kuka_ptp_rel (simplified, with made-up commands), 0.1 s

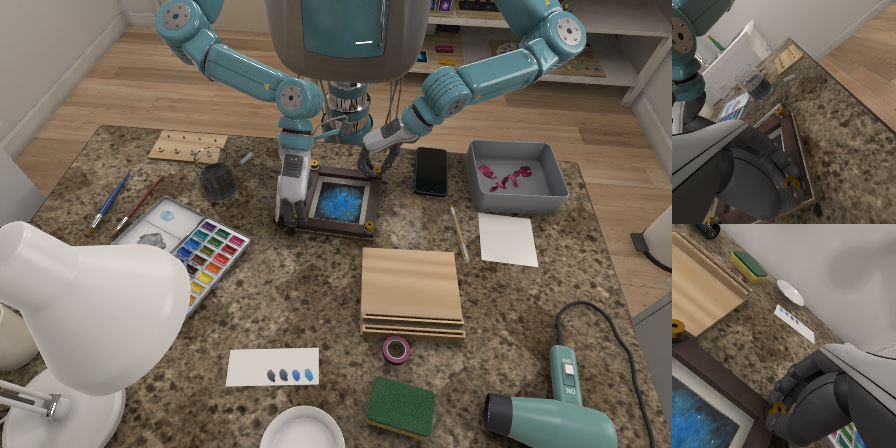R joints 73 14 -84 80 28 -75 79, 588 -35 47, 1 0 -100, 100 -10 1, 8, tips 14 35 124, 24 56 125, 7 59 126. L joints 54 44 -63 107 73 -58 -25, 442 112 47, -1 0 -100, -24 97 0, 8, tips 17 -36 124, 24 -59 125, 7 -59 125. Torso joints 268. Base. Camera 1072 98 672, -60 -8 -80, -12 99 0

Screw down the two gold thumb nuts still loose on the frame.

R: PTP_REL {A1 -0.48, A2 -4.49, A3 1.75, A4 -5.68, A5 -0.99, A6 -5.96, A7 7.23}
R: GRIP(0.0)
R: SET_thumb({thumb_x 1.6, thumb_y 1.3, thumb_z 0.5})
L: PTP_REL {A1 2.26, A2 -2.68, A3 -0.74, A4 -4.84, A5 5.15, A6 -5.85, A7 -12.26}
L: GRIP(0.0)
